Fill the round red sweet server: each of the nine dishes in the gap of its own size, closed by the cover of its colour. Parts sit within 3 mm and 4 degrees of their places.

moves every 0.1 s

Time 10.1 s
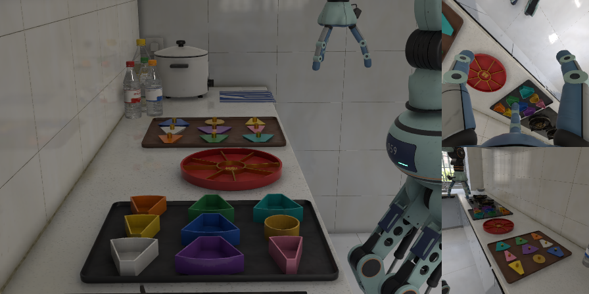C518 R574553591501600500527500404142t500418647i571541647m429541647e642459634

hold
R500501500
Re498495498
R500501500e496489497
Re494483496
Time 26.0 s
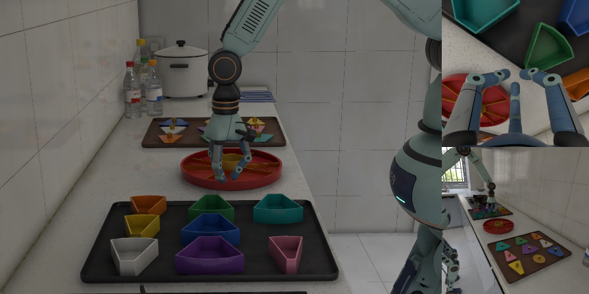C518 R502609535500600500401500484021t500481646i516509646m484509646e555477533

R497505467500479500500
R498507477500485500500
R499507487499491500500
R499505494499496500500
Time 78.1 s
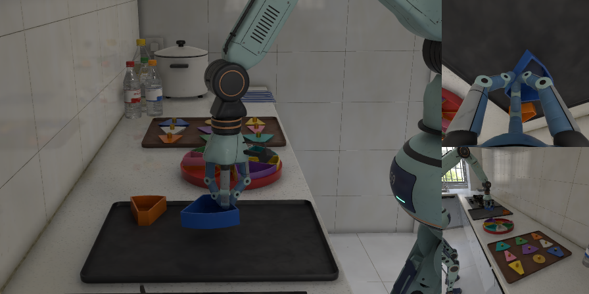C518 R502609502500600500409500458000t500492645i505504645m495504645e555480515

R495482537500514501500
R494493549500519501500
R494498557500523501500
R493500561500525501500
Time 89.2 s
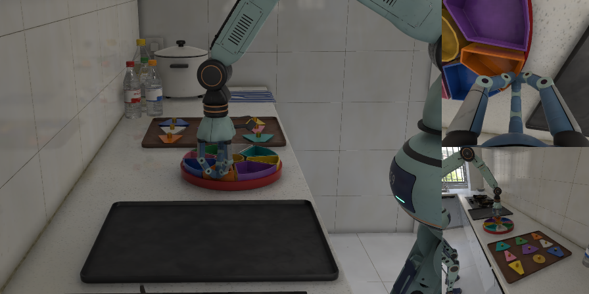C518 R498618561502600502473502404000t500492645i505505645m495505645e550486548

hold
R500500500
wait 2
Rt500519488i478486481m523485481
R500500500500499500500t500507497i492495495m508495495
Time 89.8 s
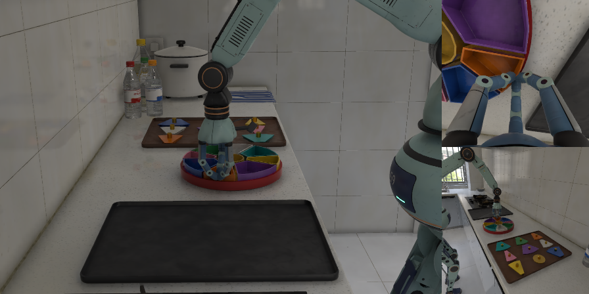C518 R498618561502600502473502404000t500492645i505505645m495505645e549487548

Rt500499500i501500500m499500500
R500499500500499500500t500497500i502501500m497502500
R500494500t500495500i504502500m496502500
R498487501t500487500i511505501m489505501
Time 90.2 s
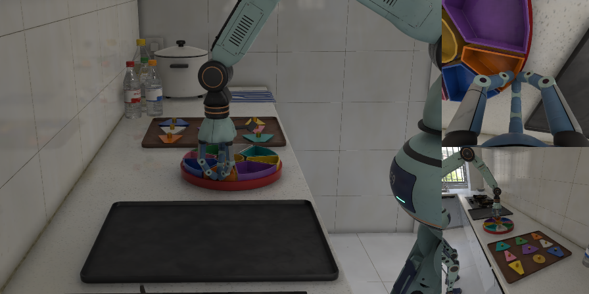C518 R498618561502600502474502403004t500489646i507506645m493506645e550486548

R492480503500498500500t500488500i511505501m489505501
R483478505500497500500t500492500i509504501m491504501
R469483509499494501500
R457492512499492501500t500500501
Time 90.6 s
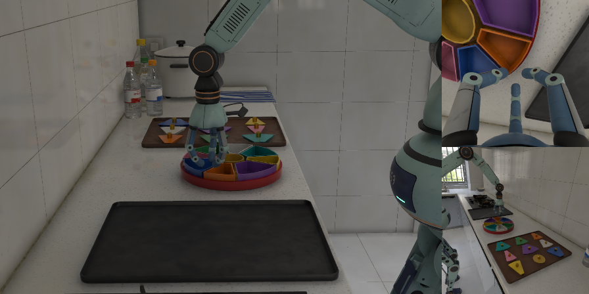C518 R491609563501600501479501402028t500477646i518511646m482511646e551486548

R451499515500491500500i501500500m498500500
R447500516500490500500m499500500
R451500515499490501500i501500500
R458500513500491501500
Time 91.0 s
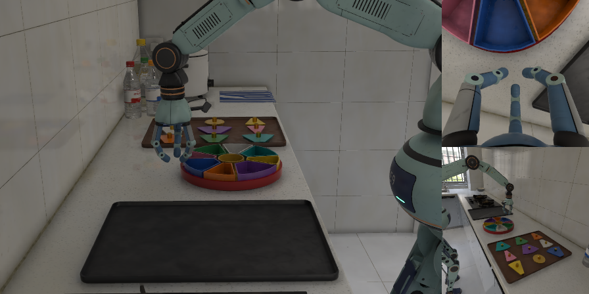C518 R469608570501600500494500400029t500477647i519511646m480511646e542503552

R470501509500494501500
R481501505500497502500
R491500503
R497500501500499501500
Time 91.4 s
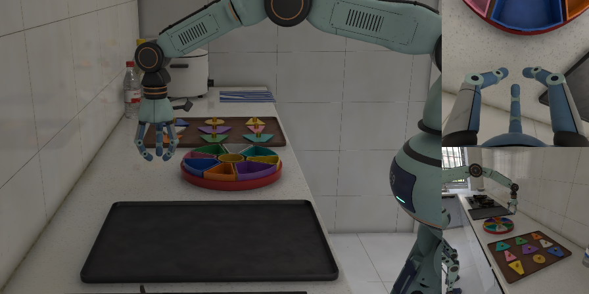C518 R460609573500600500500500400029t500477647i520511646m480511646e538514553

hold
hold
hold
B500499500
B500497500
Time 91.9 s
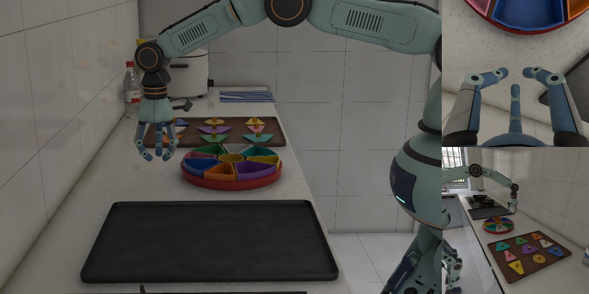C518 R460609573500600500500500400029t500477647i520511646m480511646e538514553

B500494500
B500492500
B500489500
B500486500
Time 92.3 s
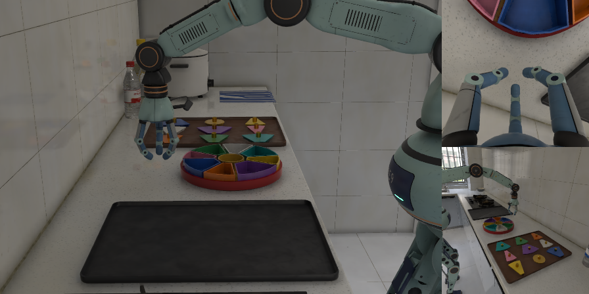C518 R460609576500600500500500400029t500477647i520511646m480511646e538514557

B500484500
B500483500
B500481500
B500478500
